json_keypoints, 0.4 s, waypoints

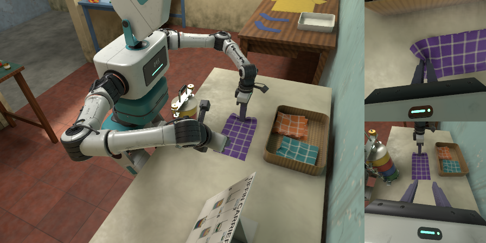R 506 -247 228, 14 69 -71, 98 -20 0, 49. L 514 134 14, 1 -3 -100, -3 -100 3, 9. Base. Camera 661 -837 855, -33 67 -66, 92 39 -6
{"right": {"points": [489.0, -329.5, 313.6, 472.1, -239.8, 228.4, 539.5, -253.6, 228.2]}, "left": {"points": [513.3, 137.7, 133.6, 513.7, 119.5, 14.1, 514.5, 148.6, 13.2]}, "base": [0.0, 0.0, 0.000]}

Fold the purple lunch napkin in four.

{"right": {"points": [489.6, -329.5, 313.2, 472.6, -239.9, 228.0, 540.0, -253.7, 227.9]}, "left": {"points": [512.9, 137.0, 135.2, 513.1, 120.6, 15.7, 513.8, 145.4, 14.8]}}
